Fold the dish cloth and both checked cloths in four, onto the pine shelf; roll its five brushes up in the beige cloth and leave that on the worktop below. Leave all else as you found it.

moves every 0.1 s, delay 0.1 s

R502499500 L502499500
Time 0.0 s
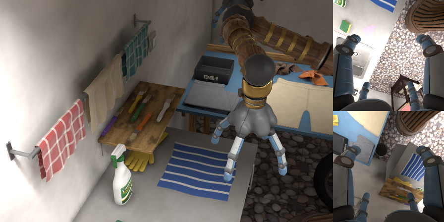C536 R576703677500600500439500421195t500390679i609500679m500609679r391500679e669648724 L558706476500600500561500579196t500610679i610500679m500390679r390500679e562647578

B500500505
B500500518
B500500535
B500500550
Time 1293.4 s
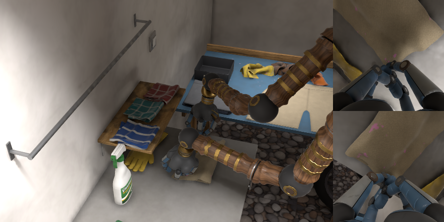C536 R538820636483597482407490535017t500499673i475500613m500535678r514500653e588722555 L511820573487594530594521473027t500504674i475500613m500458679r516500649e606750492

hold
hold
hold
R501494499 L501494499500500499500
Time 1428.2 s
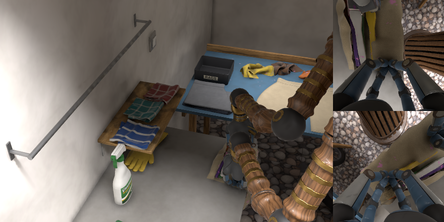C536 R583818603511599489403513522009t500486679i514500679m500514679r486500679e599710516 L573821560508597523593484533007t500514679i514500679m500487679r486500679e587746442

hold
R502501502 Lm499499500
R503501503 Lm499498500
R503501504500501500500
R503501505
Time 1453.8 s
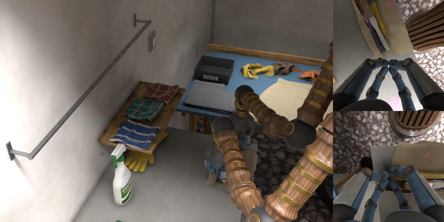C536 R583822621500600500410500456015t500487675i522494678m493521678r487500673e614728524 L554799552507598520600493501008t500514679i514500679m500486679r486500679e569736436

hold
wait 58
R502499501499500501500
R502498501497500501500
R502497501495500502500
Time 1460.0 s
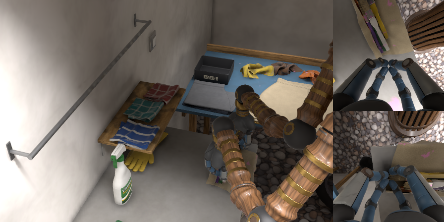C536 R583821621500600499410499457014t500487675i521493678m493521677r487500673e614728525 L554799552507598520600493501008t500514679i514500679m500486679r486500679e569736436

R501497502494500503500
R501498502494500502500
R502499502494500502500
R502500502494501502500e490501512
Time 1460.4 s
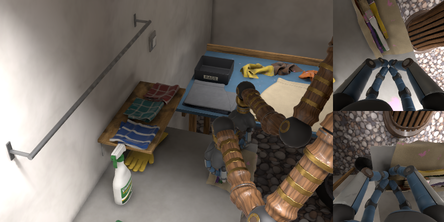C536 R582820621497600491410493457014t500487675i521493678m493521677r487500673e611729529 L554799552507598520600493501008t500514679i514500679m500486679r486500679e569736436

R502500501495501502500
hold
hold
hold
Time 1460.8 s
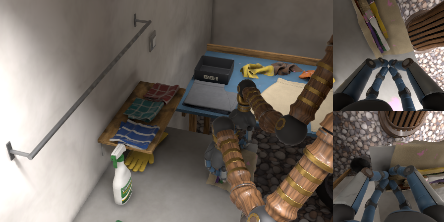C536 R583821621495599485410489458014t500487675i521493678m493521677r487500673e609729532 L554799552507598520600493501008t500514679i514500679m500486679r486500679e569736436

hold
R501500500499500500500
R501500499498499500500
R501500498498499501500
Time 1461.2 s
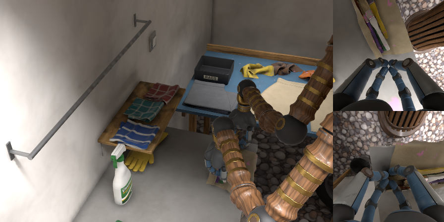C536 R583821621495599484410489458014t500487675i521493678m493521677r487500673e608729533 L554799552507598520600493501008t500514679i514500679m500486679r486500679e569736436

R501500498498499501500
R502500498498498501500
R502500497498498502500
R501500496497499502500
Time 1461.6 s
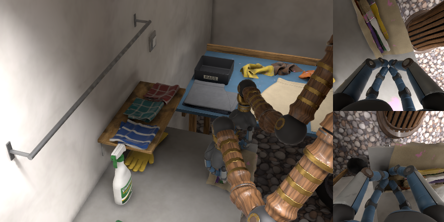C536 R583821620494598482411486456014t500487675i521493678m493520677r487500673e609730533 L554799552507598520600493501008t500514679i514500679m500486679r486500679e569736436

R501500496497499501500
R501501497497499501500
R501501498497500501500
R502500498498500501500
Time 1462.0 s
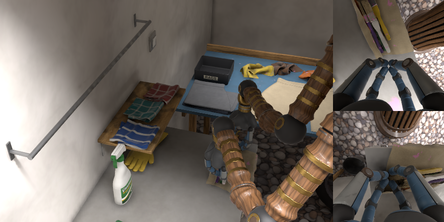C536 R583821618492597477412483455014t500487675i521493678m493520677r487500673e608730534 L554799552507598520600493501008t500514679i514500679m500486679r486500679e569736436

R502500498498500501500
Rm507491496
hold
hold
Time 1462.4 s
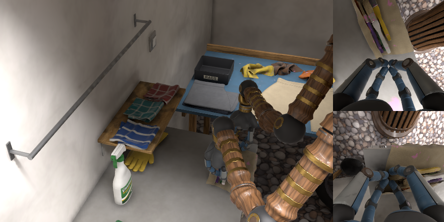C536 R583821617491597475412481456014t500487675i521493678m493520677r487500673e608730535 L554799552507598520600493501008t500514679i514500679m500486679r486500679e569736436

hold
R501499500
hold
hold
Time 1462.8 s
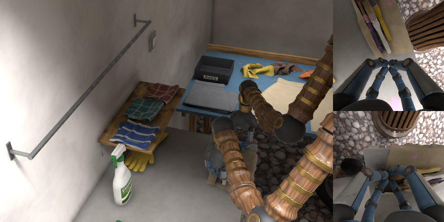C536 R583821617491597475412481456014t500487675i521493678m493520677r487500673e608730535 L554799552507598520600493501008t500514679i514500679m500486679r486500679e569736436

hold
R501499500502500499500
R501499500505500498500
R501499500506500498500
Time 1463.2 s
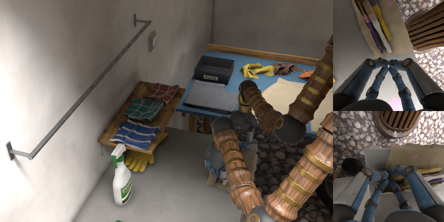C536 R583821618492597477412482456014t500487675i521493678m493520677r487500673e608730534 L554799552507598520600493501008t500514679i514500679m500486679r486500679e569736436

R501499501506500498500
R501499501506500498500
R501499501505500499500
R501499501503500499500
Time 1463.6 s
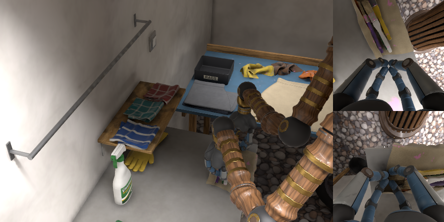C536 R583821618495599486412490454014t500487675i521493678m493521677r487500673e611729530 L554799552507598520600493501008t500514679i514500679m500486679r486500679e569736436

hold
hold
hold
hold
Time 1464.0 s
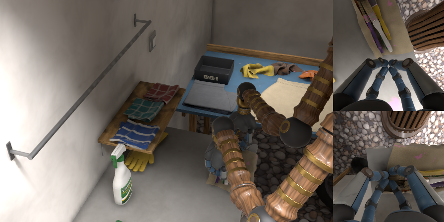C536 R583821618496599488412491454014t500487675i521493678m493521677r487500673e611729528 L554799552507598520600493501008t500514679i514500679m500486679r486500679e569736436

Rt500498500i493504496m504492496r498500501
Rt500491502i500504499m504501499r491500503
Rt500483504i509504501m504510501r482500505
Rt500482504i512504502m504513502r481500505
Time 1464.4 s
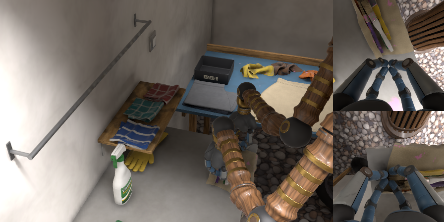C536 R583821618496599488412491454017t500484675i522493677m493521677r485500674e611729528 L554799552507598520600493501008t500514679i514500679m500486679r486500679e569736436

Rt500488502i512505501m505512502
Ri507504501m504507501
Ri503503500m503502500
Ri500501500
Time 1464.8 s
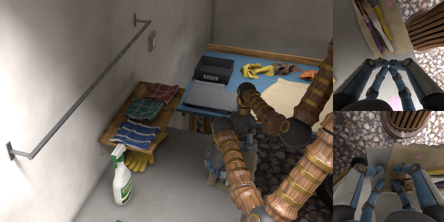C536 R583821618496599488412491454048t500467679i534499679m499534679r467500679e611729528 L554799552507598520600493501008t500514679i514500679m500486679r486500679e569736436

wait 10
R503493506
R506485511
R506483512500503501500
R505485512499506503500
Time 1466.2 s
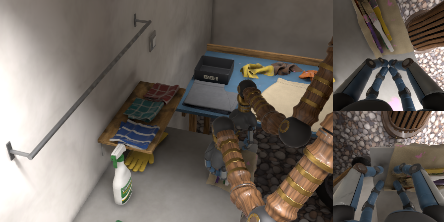C536 R583819620496599488412491454048t500467679i534500679m500534679r466500679e611729529 L554799552507598520600493501008t500514679i514500679m500486679r486500679e569736436

R505485512498508504500e485495509
R504486511498510505500
R503487511497512505500
R502487511497513506500
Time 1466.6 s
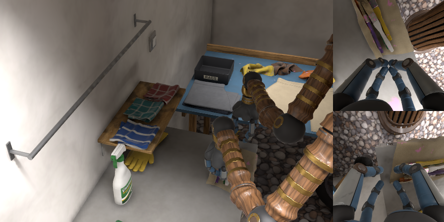C536 R585811625489599487407485466048t500467679i534500679m500534679r466500679e606727532 L554799552507598520600493501008t500514679i514500679m500486679r486500679e569736436

R502488511497514506500
R501490509497514506500
R501490508497514506500
R501491506496514505500
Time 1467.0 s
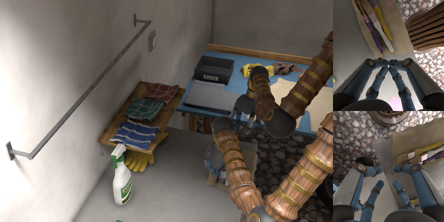C536 R585806630477596486404476487048t500467679i534500679m500534679r466500679e598724537 L554799552507598520600493501008t500514679i514500679m500486679r486500679e569736436

R500492505496514505500
R500492505496513505500
R500493505495512504500e482490512
R501495504495511504500e483490512
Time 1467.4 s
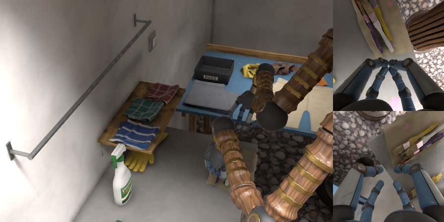C536 R584802633467593487406468509048t500467679i534500679m500534679r466500679e591720541 L554799552507598520600493501008t500514679i514500679m500486679r486500679e569736436

R501496503496510504500
R500496502497509503500
R500497501497508502500
R500498500498506502500
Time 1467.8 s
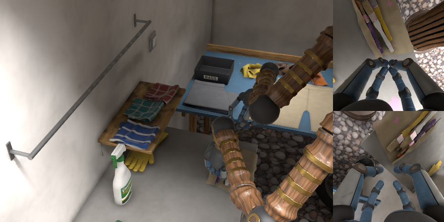C536 R584800634460591487410464526048t500467679i534500679m500534679r466500679e586716545 L554799552507598520600493501008t500514679i514500679m500486679r486500679e569736436

R500499500499503501500
R501499501
hold
hold
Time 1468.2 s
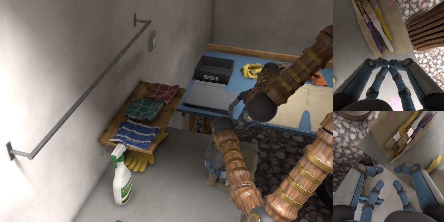C536 R583800634458590487413463532048t500467679i534500679m500534679r466500679e584715546 L554799552507598520600493501008t500514679i514500679m500486679r486500679e569736436

hold
Re510509495
Re521518491
R502500500500500501500e526521490
